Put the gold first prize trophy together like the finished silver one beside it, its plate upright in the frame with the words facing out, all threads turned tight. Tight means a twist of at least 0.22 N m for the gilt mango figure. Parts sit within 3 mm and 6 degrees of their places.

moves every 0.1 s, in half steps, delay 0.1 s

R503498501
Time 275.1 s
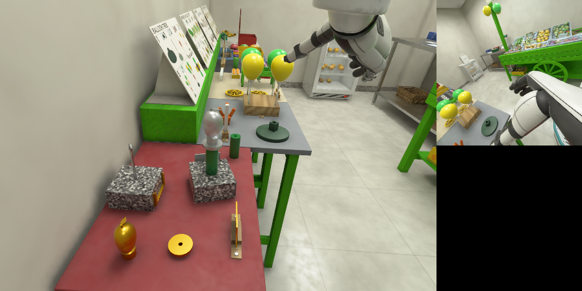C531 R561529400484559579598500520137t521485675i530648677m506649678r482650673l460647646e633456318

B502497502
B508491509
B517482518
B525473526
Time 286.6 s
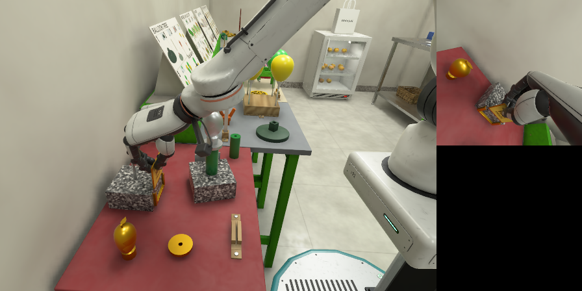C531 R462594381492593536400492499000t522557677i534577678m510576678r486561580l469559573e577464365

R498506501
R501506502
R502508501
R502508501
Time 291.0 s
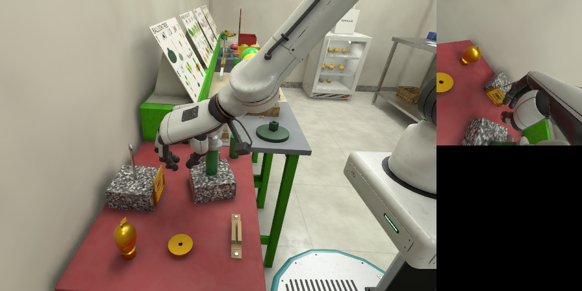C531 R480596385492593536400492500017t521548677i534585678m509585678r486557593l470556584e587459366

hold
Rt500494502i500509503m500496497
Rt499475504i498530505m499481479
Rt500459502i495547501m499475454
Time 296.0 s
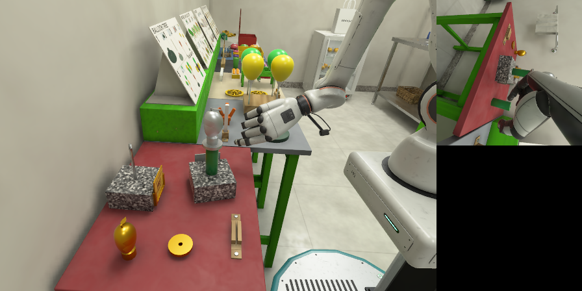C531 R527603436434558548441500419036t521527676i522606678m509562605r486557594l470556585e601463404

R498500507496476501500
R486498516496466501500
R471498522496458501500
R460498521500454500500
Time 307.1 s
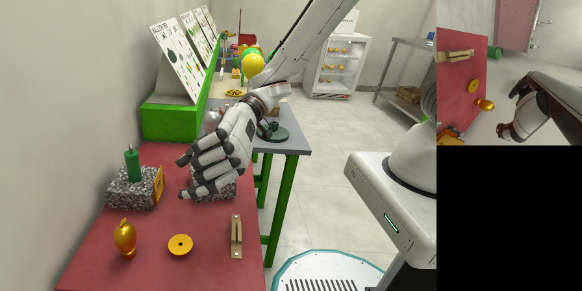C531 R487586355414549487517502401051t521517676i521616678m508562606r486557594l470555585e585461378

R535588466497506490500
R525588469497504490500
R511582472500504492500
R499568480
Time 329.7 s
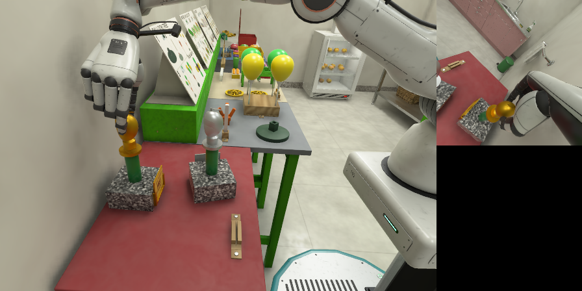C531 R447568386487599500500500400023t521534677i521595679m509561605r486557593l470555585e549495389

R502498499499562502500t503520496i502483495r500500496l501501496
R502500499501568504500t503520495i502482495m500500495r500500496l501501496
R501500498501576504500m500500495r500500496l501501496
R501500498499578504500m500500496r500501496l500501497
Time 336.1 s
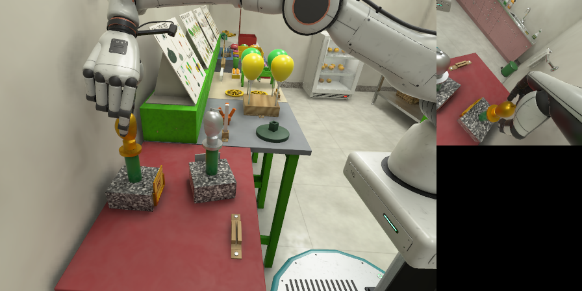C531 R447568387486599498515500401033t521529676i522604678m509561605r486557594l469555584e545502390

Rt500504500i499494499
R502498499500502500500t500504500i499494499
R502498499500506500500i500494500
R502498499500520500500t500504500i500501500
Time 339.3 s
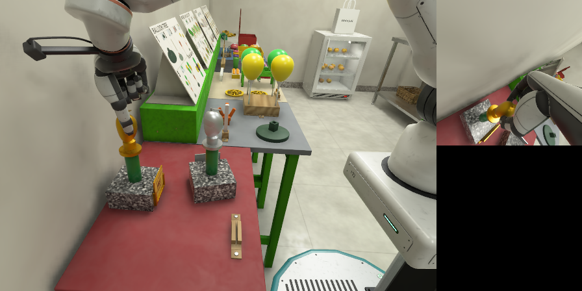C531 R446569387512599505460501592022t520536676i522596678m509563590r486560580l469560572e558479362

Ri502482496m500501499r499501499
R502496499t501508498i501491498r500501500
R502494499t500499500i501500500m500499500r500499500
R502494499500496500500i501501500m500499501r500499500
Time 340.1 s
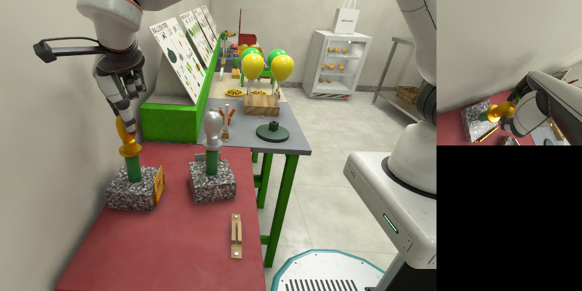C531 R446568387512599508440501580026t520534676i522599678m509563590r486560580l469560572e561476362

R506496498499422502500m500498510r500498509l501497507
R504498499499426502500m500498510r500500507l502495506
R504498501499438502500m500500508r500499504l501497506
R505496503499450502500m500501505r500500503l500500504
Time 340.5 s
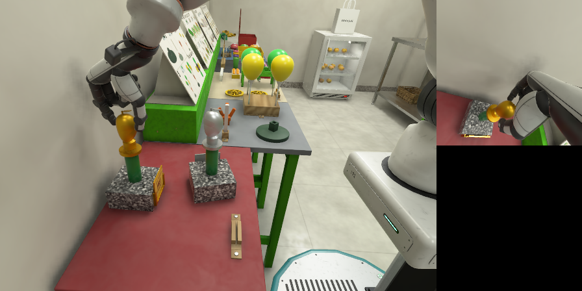C531 R447569386506599514406501535033t521528676i522604678m509561600r486558587l470556579e572467367

R503496503497454503500t500499501m500501503l500501504
R504498501496458501500m500500502r500500503l500500503
R503498503498462501500r500500503
R503498503499462502500r500500503l501499501
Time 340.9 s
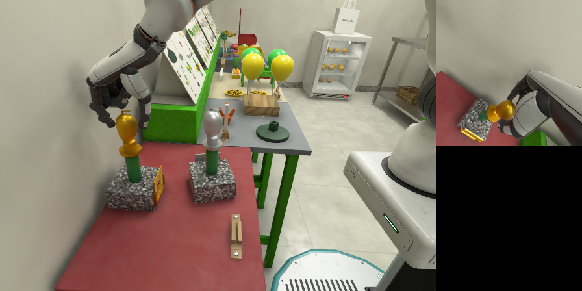C531 R447568386501599515400501502035t521527677i522605678m509562605r486558591l469556584e575465371

R502498501498462501500r500499502
R505498503498462501500
R504498501498460501500
R502498501498458501500
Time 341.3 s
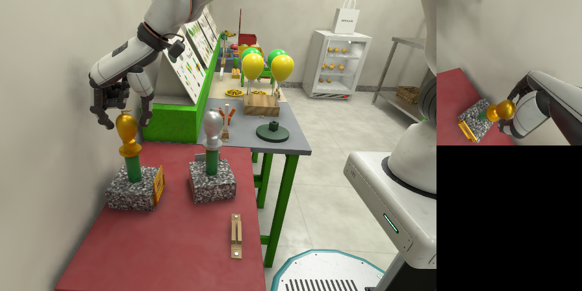C531 R447568387497599515404501473035t521527677i522605678m509562605r486557593l470555585e575465374

R502500501496452499500
R503500503496446499500
R503498503498442501500
R504500501498432499500
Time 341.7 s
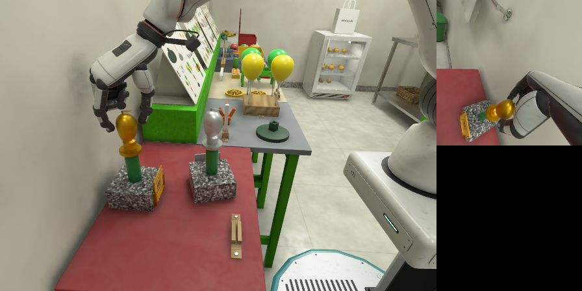C531 R447568387491599512421500439035t521527677i522605678m509562605r486557593l470555585e571468378

R504500501498422499500
R503500503498422499500
R503500503499428496500
R503502503499436496500
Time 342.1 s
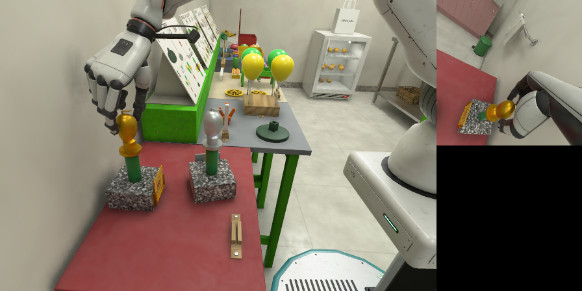C531 R447568387485599506466500406035t521527677i522605678m509562605r486557593l470555585e561478385

R502502501499442496500
R502500501499452496500
R504500499499458496500
R504502499499474496500
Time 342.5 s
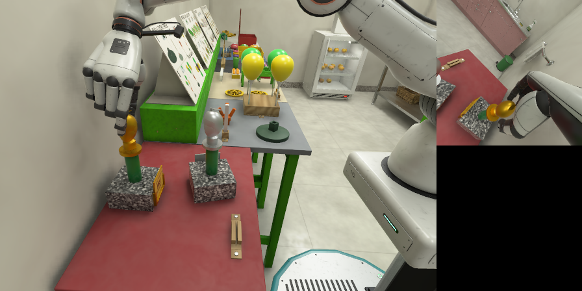C531 R447568387484599499507501400035t521527677i522605678m509562605r486557593l470555585e549494389

R504502499499490496500
hold
hold
hold
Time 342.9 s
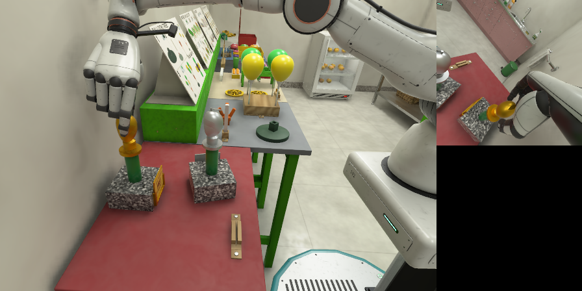C531 R447568387486599498515500401035t521527677i522605678m509562605r486557593l470555585e545502390

hold
R502498499t500506500i499496500
Ri499495500
Rt500506500i500495500
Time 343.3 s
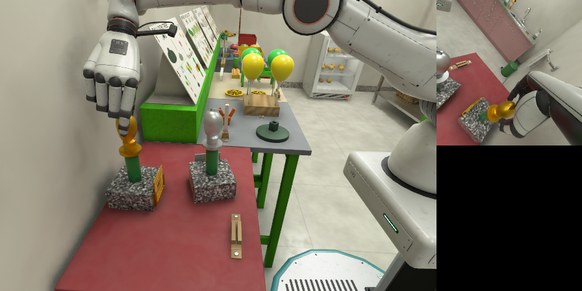C531 R447568387486599498515500401030t521531677i521603678m509562605r486557593l470555585e545502390

Rt500505500i500494500
R502498499500502500500t500500499i500494500
R502498499500508500500t500504499i500496499
R502500499500522500500t501512497i501490497m500500497r500501497l500501497
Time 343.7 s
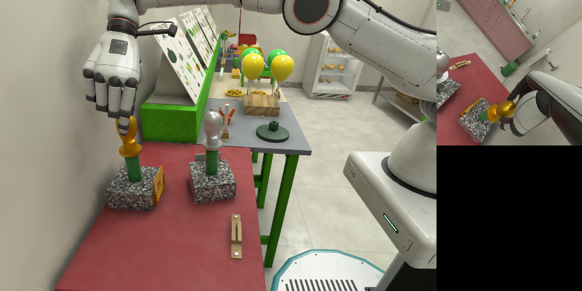C531 R447568387486599498514500401027t521532677i521599679m509562605r486557593l470555585e545502390

R504498499500536500500t501519496i502484496m500499495r500500496l501500496
R503498497501548502500t502520496i502482496r500500496l501501496
R501498498501556502500t503519496m500500495r500500496l501501496
R501500498499562502500m500500495r500500496l501501496
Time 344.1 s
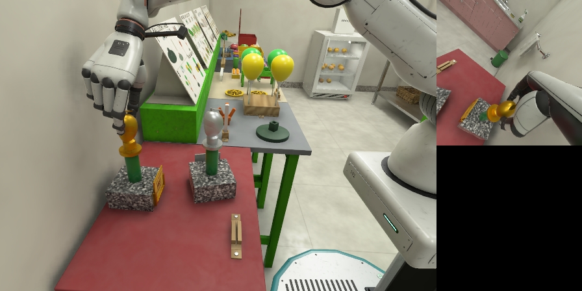C531 R447569387488599502484500401024t520534676i521597678m509561600r486557589l470556580e552490388

R501500498499570504500m500500496r500501496l500501497
R501502498501574504500m500500496r499501496l500501497
R501502498501576504500m500500496r499501496l500501497
R501502498501572504500m500500496r499501496l500501497
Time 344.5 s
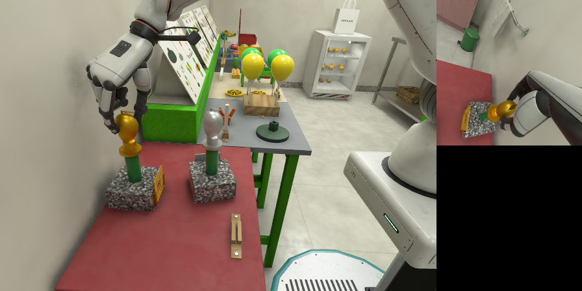C531 R447569387491599509436501423024t521534676i521597678m509561594r486558584l470558576e564475383

R499500498501562504500m500501497l500501497
R500500500501556504500
R500502500501550504500m500502498r500502499l500501499
R500502500502544501500
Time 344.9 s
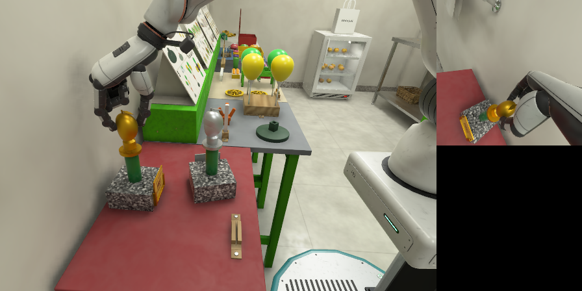C531 R447569387495599512408501460024t521534676i521597678m509562591r486559580l469559573e573467377

R500500500502540501500
R500502500501538502500t503519496m500501499r500502499
R500502500501538502500
R500502500502538501500
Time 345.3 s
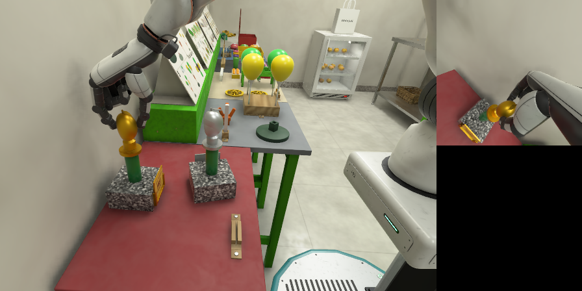C531 R447569387499599512401501490025t521534676i521597678m509564589r486561579l469560572e575465373

R500502500502538501500
R500502500502540501500
R500502500502546499500
R500502500502550499500
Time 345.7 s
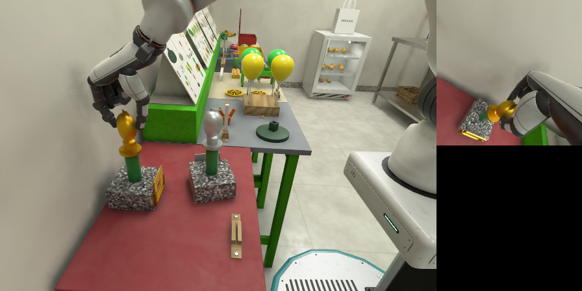C531 R447569387503599512402501520025t521534676i521597678m509564589r486561579l469560572e575465370

R499502502502562499500
R499502502502576499500
R499502502504584499500
R499502504504584499500
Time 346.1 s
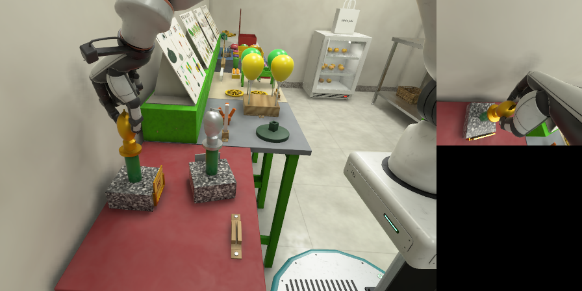C531 R447569387509599509424501565025t521534676i521597678m509564589r486561579l469560572e569469366

R499502504504576499500
R501502502504544499500
R502502501502516499500
hold
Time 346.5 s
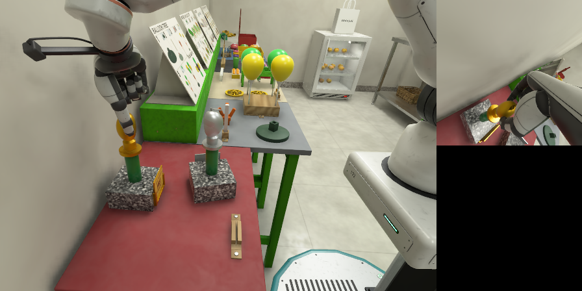C531 R447569387512599505459500591025t520534676i521597678m509564589r486561579l469560572e558478362

R503502503501500498500
hold
hold
R502498501t503514497i502488497
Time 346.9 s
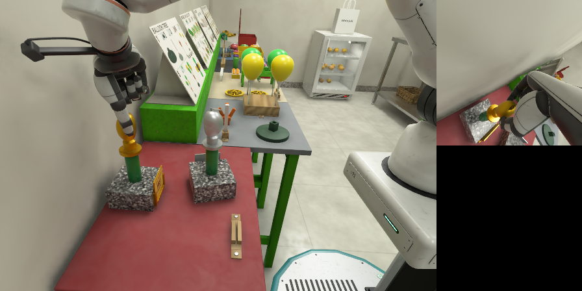C531 R447569387513599505460500592025t521534676i521597678m509564589r486561579l469560572e557479362

R502496501t501504499i501497499
R502496501500494500500t500499500i500501500
R502496501501486502500t500499500i500501500
R502496501501460502500t500498500i500501500
R504498499500432500500t500498500i500502500
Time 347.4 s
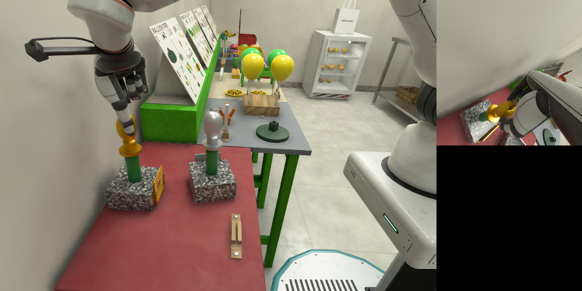C531 R446569387512599507452500588029t521532677i521599678m509564589r486561579l469560572e559478362

R504496499501422502500t500495500i500506500m500499503r500499502l500499502
R504496499501422502500t500496500m500498509r500498506l501497504
R506498498499428502500t500498500m500497511r500495507l501497508
R506498498497438503500m499499510r500498508l501499505
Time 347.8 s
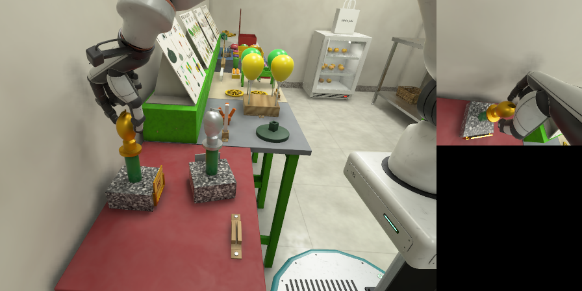C531 R447569387508599513412501547035t521528677i521605678m509562595r486559584l469557576e570468366

R504496501497448503500m499500507l501500503
R503496503499454502500m500501505r500501505l500500502
R503498503499458502500r500500503l500500502
R503496503498462501500r500500503l500500502
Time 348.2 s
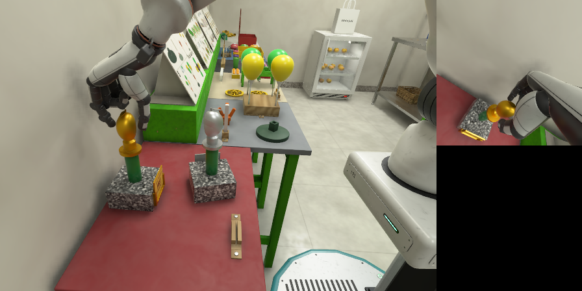C531 R447569386502599515400501510035t521528677i521606678m509562604r486558591l469556581e575465370

R503496503498464501500r500499502l501500502
R502498501498462501500
R504500501498462501500l501499502
R504498501496460501500
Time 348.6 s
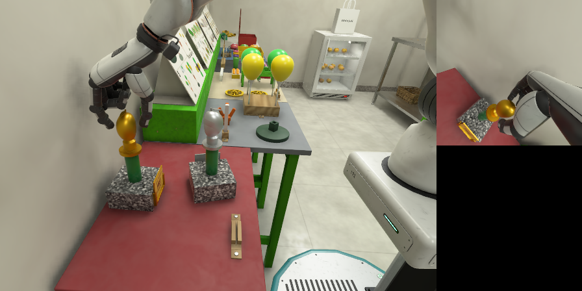C531 R447569387498599515402501481035t521528677i521606678m509562605r486557594l470556583e575465373

R502498501496458501500
R502498501498452501500
R502500501498446499500
R502498501498442499500
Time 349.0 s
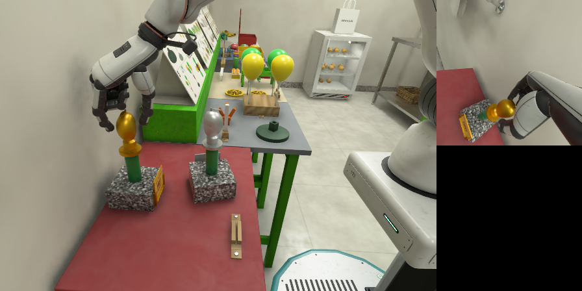C531 R447568387493599513414501449035t521528677i521606678m509562605r486557594l470555584e573467377

R502500501498434499500
R504498501498422499500
R502500501498422499500
R503500503497428497500
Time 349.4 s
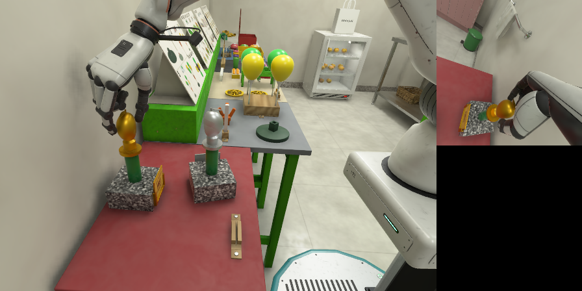C531 R447568386487599508452501412035t521528677i521606678m509562605r486557594l470555584e564475383

R502500501497436497500
R502500501499444496500
R502500501499450496500
R502500499499456496500
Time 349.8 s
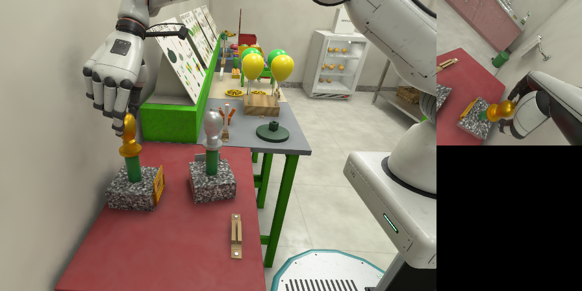C531 R447568387485599501497500400035t521528677i521606678m509562605r486557594l470555584e552490388

R504500499499470496500
hold
hold
hold
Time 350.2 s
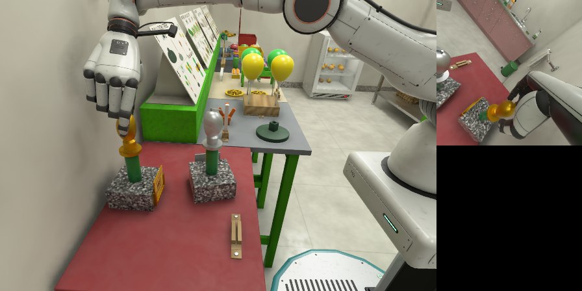C531 R447568387486599498515500401035t521528677i521606678m509562605r486557594l470555584e545502390

hold
hold
Rt500504500i500496500
Rt500505500i500495500
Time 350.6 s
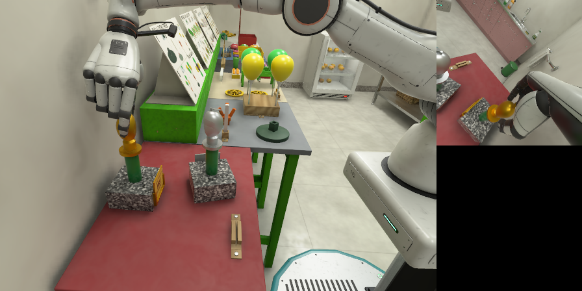C531 R447568387487599498515500401035t521528677i521606678m509562605r486557594l470555584e545503390

Rt500505500i500495500
Rt500504500i500495500
R502498499500502500500t500504500i500495500
R502500499500506500500t500504500i500500499
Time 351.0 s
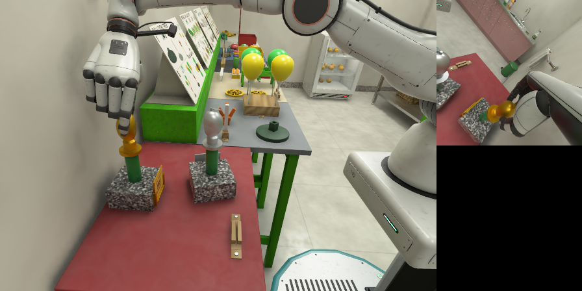C531 R447568387487599498515500401026t521534677i521600678m509562605r486557594l470555584e545503390

R502500499501522502500t500502499i500496499
R502500499501536502500t501509498i501489498m500500497r500501497l500500498
R502498499501548502500t502515496i502481496m500499495r500500496l501500496
R502498499501556502500t502518496i502480496r500500496
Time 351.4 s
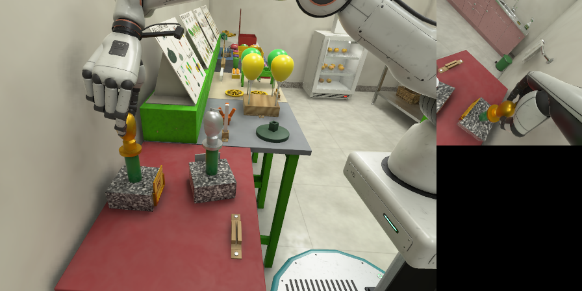C531 R447569386487599501495500400024t521535676i522599678m509562603r486557592l470555583e549495389

R502500499501562502500m500500495r500500496l501501496
R502500499499570502500m500500495r500500496l501501496
R502500499501576504500m500500496r499500496
R502500499501578504500m500500496r499501496l500501497
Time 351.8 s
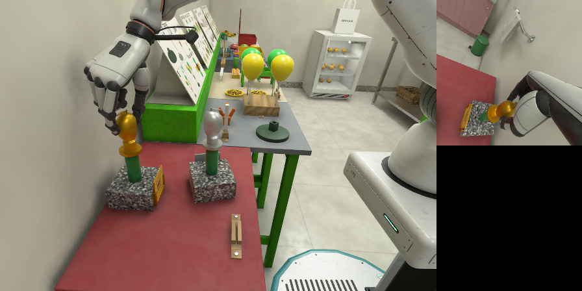C531 R447569386490599506448500415023t522536676i521599678m509562597r487557587l471556578e561479385

R502500499501572504500t501517496m500500496r500501496l500501497
R502500499501562504500m500500496r500501496l500501497
R502500499503554503500m500501497r500501497l500501497
R502500501502550501500
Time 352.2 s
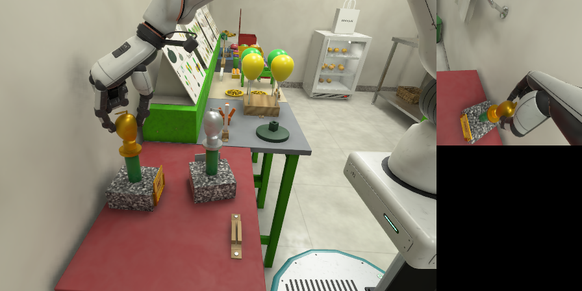C531 R447569386494599511413500451023t522536676i521599678m509562592r486558582l470558574e571469378

R502500501502544501500m500502498r499502498l500501499
R502500499502540501500
R502500499502540501500
R502500499502538499500r500502499
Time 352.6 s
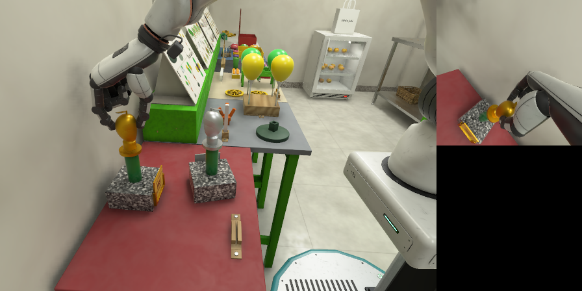C531 R447569386498599513401500483024t522536676i521599678m509564589r486559580l469559572e575465374

R502500499502538499500
R502500499502538499500
R502500499502540499500
R500502500502544499500
